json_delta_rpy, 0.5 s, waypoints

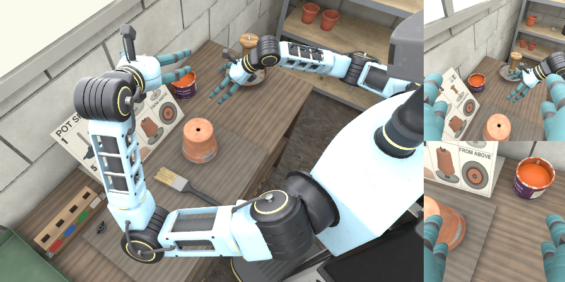R 571 -20 215, 48 39 -78, 63 -78 0, 112, tips 19 -66 131, 19 66 131, -19 66 131, -19 -66 131. L 488 230 516, 59 -68 -43, -72 -69 9, 112, tips 19 66 131, 19 -66 131, -19 -66 131, -19 66 131. Base. Camera 36 410 935, 43 -31 -85, -59 -81 -1

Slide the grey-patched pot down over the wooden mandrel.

{"right": {"position": {"x": -78.5, "y": 138.4, "z": -39.3}, "rotation": {"roll": 0.8, "pitch": -1.5, "yaw": 16.9}, "index": {"index_x": 0.0, "index_y": -0.1, "index_z": 0.1}, "middle": {"middle_x": 0.0, "middle_y": 0.0, "middle_z": 0.1}, "ring": {"ring_x": 0.0, "ring_y": -0.1, "ring_z": 0.2}}, "left": {"position": {"x": 0.0, "y": 0.7, "z": -0.1}}, "base": {"forward": -0.1, "left": 0.2, "turn_left": 0.0}}
